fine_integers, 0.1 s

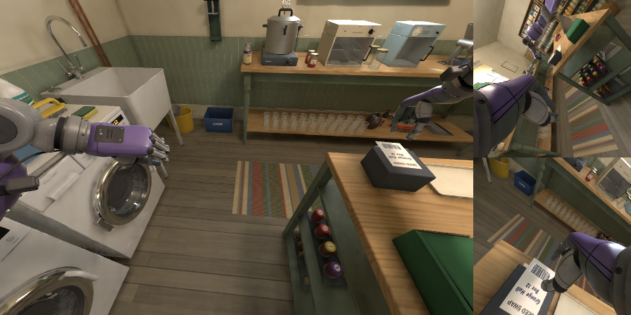R 566 -507 1009, -27 2 -96, 96 -9 -28, 30, tips 15 16 124, 15 78 126, 6 44 75, -10 40 66. L 431 185 1020, 40 -18 -90, -10 97 -24, 0, tips 15 -36 125, 16 -57 126, 6 -44 74, -10 -40 66. Base. Head 0 46. Camera 172 0 1300, 70 0 -72, 0 -100 0
56650,-50712,100909,-21645,-19645,2783,3009,1509,1553,12443,1488,7762,12566,622,4362,7455,-1004,4029,6572,43098,18512,102020,-2099,27238,-2996,0,1505,-3594,12458,1584,-5743,12554,605,-4362,7449,-982,-4029,6594,0,0,0,5,7988

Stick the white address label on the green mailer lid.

56657,-50703,100308,-21641,-19645,2782,2998,1466,1536,12453,1435,7801,12544,620,4363,7492,-1003,3984,6646,43104,18507,102019,-2099,27238,-2996,0,1513,-3573,12490,1632,-5776,12586,602,-4358,7455,-981,-4043,6655,-2,-1,0,-10,7987
